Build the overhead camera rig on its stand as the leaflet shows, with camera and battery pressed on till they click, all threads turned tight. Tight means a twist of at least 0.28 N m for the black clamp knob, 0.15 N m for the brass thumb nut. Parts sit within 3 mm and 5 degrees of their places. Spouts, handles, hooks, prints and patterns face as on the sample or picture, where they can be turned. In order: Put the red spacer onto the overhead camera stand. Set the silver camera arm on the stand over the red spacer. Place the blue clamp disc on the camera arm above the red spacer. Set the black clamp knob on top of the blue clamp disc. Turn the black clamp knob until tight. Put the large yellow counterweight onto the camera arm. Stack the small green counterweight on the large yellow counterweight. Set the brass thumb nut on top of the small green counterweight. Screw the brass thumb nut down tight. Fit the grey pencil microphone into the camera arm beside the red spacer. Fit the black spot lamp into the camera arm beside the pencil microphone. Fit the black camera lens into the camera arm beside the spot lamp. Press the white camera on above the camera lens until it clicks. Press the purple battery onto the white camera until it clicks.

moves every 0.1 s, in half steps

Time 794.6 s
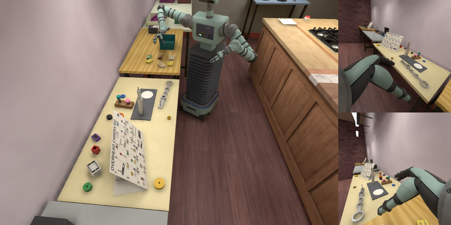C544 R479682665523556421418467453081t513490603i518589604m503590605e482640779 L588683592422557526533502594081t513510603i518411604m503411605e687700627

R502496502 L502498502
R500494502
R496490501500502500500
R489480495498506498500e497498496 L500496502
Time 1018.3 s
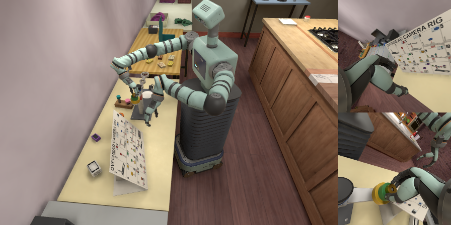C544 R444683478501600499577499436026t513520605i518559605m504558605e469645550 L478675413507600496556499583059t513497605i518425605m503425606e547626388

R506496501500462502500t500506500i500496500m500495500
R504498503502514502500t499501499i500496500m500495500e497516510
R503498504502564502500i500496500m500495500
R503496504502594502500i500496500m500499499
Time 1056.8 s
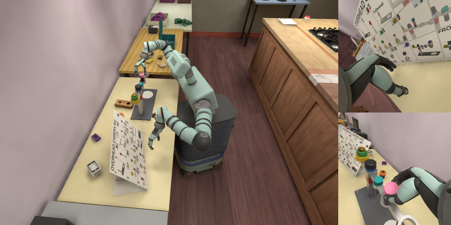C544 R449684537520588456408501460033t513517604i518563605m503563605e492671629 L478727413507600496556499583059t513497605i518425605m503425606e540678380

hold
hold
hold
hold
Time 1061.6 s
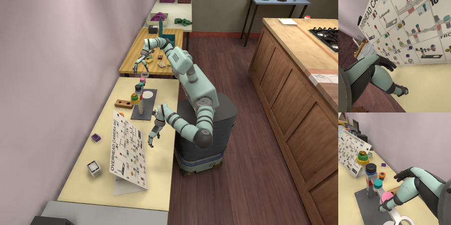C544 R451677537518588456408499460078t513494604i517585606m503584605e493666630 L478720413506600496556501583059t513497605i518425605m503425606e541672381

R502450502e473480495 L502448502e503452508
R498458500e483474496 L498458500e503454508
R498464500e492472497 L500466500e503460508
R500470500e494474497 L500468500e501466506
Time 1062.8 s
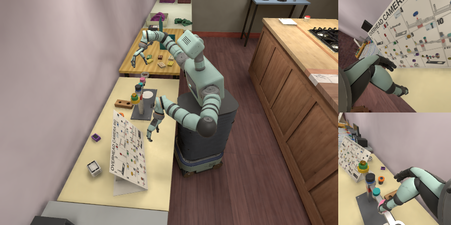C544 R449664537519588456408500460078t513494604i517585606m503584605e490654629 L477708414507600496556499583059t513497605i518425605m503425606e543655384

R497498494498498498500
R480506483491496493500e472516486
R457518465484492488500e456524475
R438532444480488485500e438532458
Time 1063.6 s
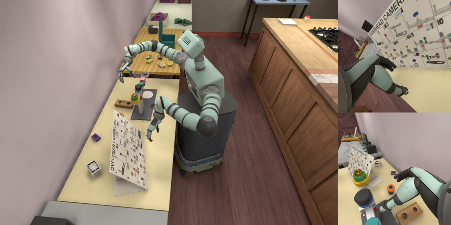C544 R427683512541573446416508447078t513494604i517585606m503584605e468664610 L478707414507600496556499583059t513497605i518425605m503425606e543655384

R438632383507492505500e434520386
R448632396514492514500e448510382
R456618413517492522500e463500386
R465598436520494528500e475496398
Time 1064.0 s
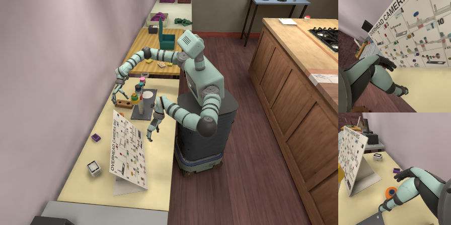C544 R415711489539581456420507441078t513494604i517585606m503584605e456667585 L478707413507600496556499583059t513497605i518425605m503425606e543655384

R470574456520494528500e485494417
R476546473515494524500e492494437
R486522488508496515500e497498464
R496506497
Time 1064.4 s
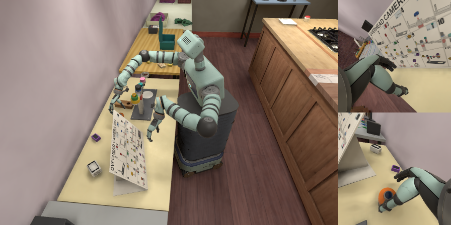C544 R409724482528590467422501437078t513494604i517585606m503584605e454665572 L478707413507600496556499583059t513497605i518425605m503425606e543655384

hold
R502496502500502502500
hold
R502498502
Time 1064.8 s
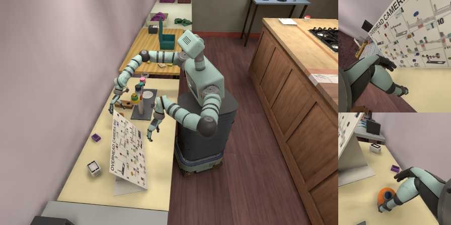C544 R409724482526591467422500438078t513494604i517585606m503584605e454665572 L478707413507600496556499583059t513497605i518425605m503425606e543655384

R502510502
R502522502
R502526502
R504524501t500503500i500498500m500497500
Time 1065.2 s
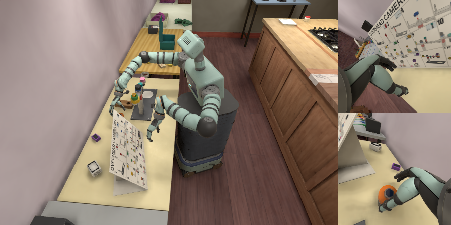C544 R409729482526591467422500438078t513494604i517585606m503584605e454668571 L478707413507600496556499583059t513497605i518425605m503425606e543655384

R504522501t500503501i500499500m500499500
R502520502500500502500t500508501i500497501m500497500
R502518502t500504500i500497500m500496500
R502514502t500502499
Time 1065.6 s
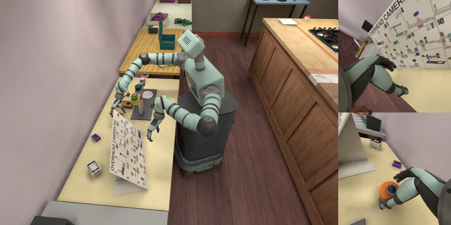C544 R409734482526591467422500438069t513500605i517582606m503581605e454671571 L478707413507600496556499583059t513497605i518425605m503425606e543655384

R502506502t500500499m500497500
Ri500498499
Rt500504500i500499500m500498500
Rt500502500m500498500
Rt500505500i500496500m500495500
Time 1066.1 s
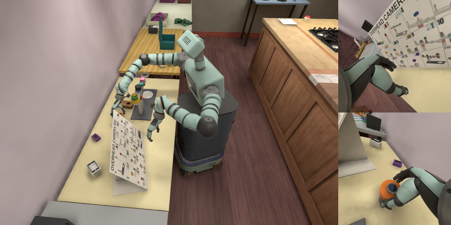C544 R409735482526591467422500438063t513502605i517579606m503577605e454672570 L478707413507600496556499583059t513497605i518425605m503425606e543655384

Rt500505500i500497500m500495500
Ri500497500m500495500
Rt500504500i500497500m500495500
Rt500499500m500495500
Ri500497500m500501500
Ri500497500m500501500
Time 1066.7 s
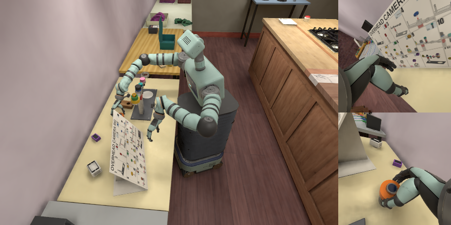C544 R409735482526591467422500438056t513504604i517573606m503572605e454672570 L478707413507600496556499583059t513497605i518425605m503425606e543655384

Ri500497500
Ri500497500
Rt500506500i500498500m500498500
Rt500512500i500495500m500496500
Rt501517499i500492499m500494499
Rt501515499i500491499
Rt501516499i500490499m500493499
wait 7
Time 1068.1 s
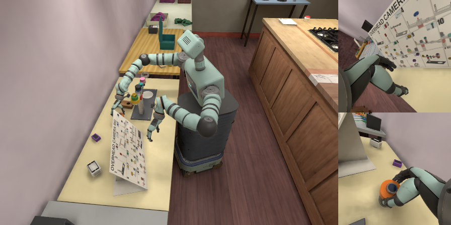C544 R409735482526591467422500438052t513507605i518571605m503571605e454672570 L478707413507600496556499583059t513497605i518425605m503425606e543655384

R504480501
R504460503
R507436507500502502500
R510418515e504448516
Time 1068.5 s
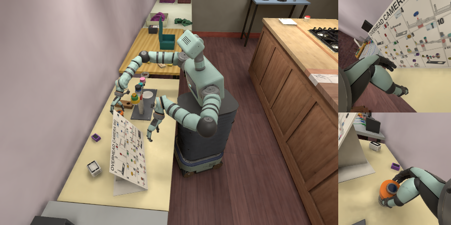C544 R409726483525591467421499438052t513506605i518571605m503571605e454667572 L478707413507600496556499583059t513497605i518425605m503425606e543655384

R518408528500504500500e510438531
R523404537500506500500e515436540
R526402541500506500500e520442546
R526402541500506500500e524444543
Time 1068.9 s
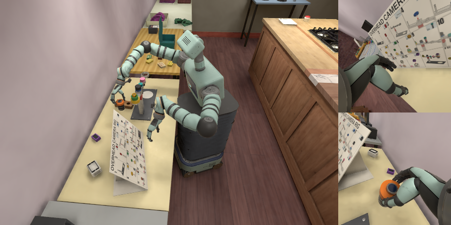C544 R414706491523591466419499442052t513506605i518571605m503571605e458652581 L478707413507600496556499583059t513497605i518425605m503425606e543655384

R524402541500506498500e528450543
R526400541500506498500e528458541
R526402543500506500500e532458540
R529408549500506500500e534462540
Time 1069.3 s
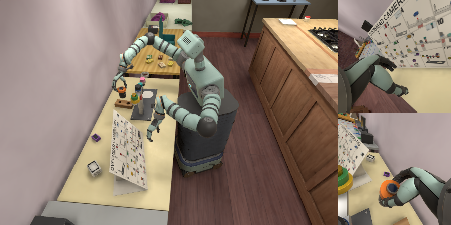C544 R419685500521591465416499446052t513506605i518571605m503571605e465640592 L478707413507600496556499583059t513497605i518425605m503425606e543655384

R534416556500506498500e537472550
R539426567500506500500e542478557
R545446579502506500500e549486566
R550466586502506498500
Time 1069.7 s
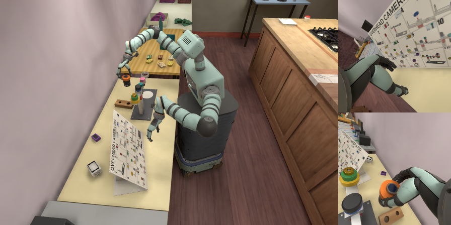C544 R427672515519591464413499450052t513506605i518571605m503571605e475635605 L478707414507600496556499583059t513497605i518425605m503425606e543655384

R550480590500506498500
R550490592500506500500
R552496592502506500500
R554496592502506498500
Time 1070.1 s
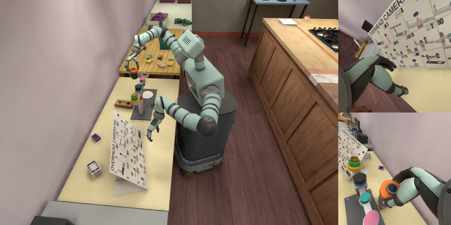C544 R438671535517591463411498455052t513506605i518571605m503571605e489640623 L478707414507600496556499583059t513497605i518425605m503425606e543655384

R554496592502506498500
R552496592502506500500
R552496590500504500500
R547498581500504498500
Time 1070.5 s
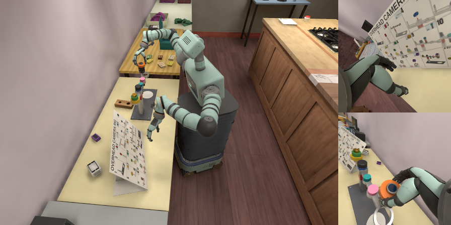C544 R449671555515591461409498459052t513506605i518571605m503571605e507650636 L478707414507600496556499583059t513497605i518425605m503425606e543655384

R531510554
R515522524
R505516507
R502502500502500500500
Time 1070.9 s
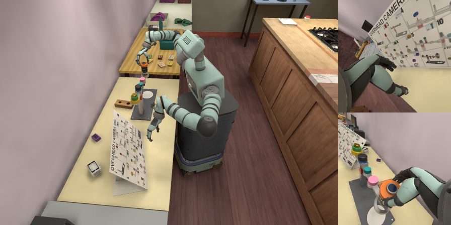C544 R452675560516591462408499460052t513506605i518571605m503571605e515655639 L478707414507600496556499583059t513497605i518425605m503425606e543655384

hold
hold
hold
hold
hold
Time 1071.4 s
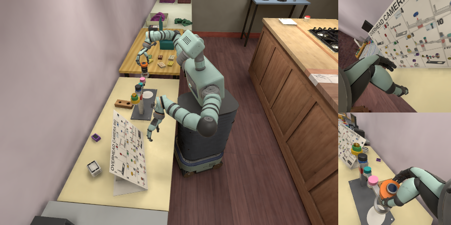C544 R452675560516591462408499460052t513506605i518571605m503571605e515655639 L478707414507600496556499583059t513497605i518425605m503425606e543655384

R502496498
hold
hold
hold
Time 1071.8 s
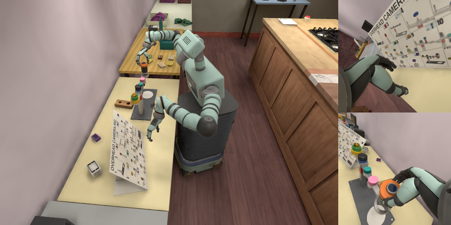C544 R452675560516591462408499460052t513506605i518571605m503571605e515655639 L478707414507600496556499583059t513497605i518425605m503425606e543655384

R504510499
R504524499e500508502
R502522500e498508500
R502516500502500500500
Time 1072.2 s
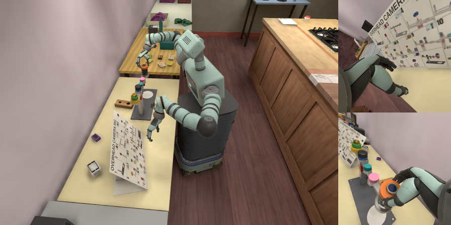C544 R452680560516591462408499460052t513506605i518571605m503571605e515656639 L478707414507600496556499583059t513497605i518425605m503425606e543655384

R504514499
R504510499t500516498m501494499
hold
R502498500
